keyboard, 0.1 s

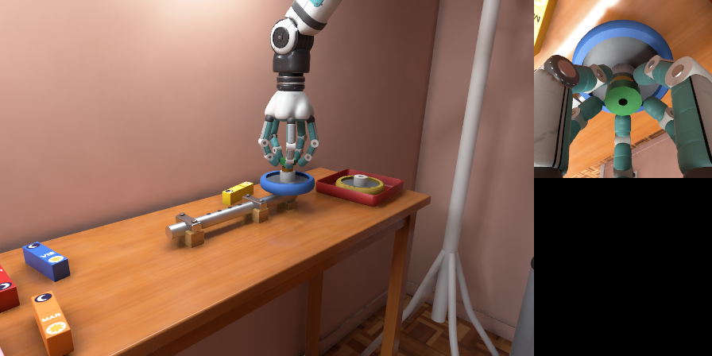R 49 197 799, 0 100 0, 60 0 -80, 43, tips 0 -29 147, 28 -9 147, 17 24 147, -18 24 147, -28 -9 146. Camera 311, 0 29 96, 100 -1 0

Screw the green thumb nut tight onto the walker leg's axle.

> x2 thumb 0 2 0 index -2 1 1 middle -1 -2 1 ring 1 -1 0 little 1 0 0
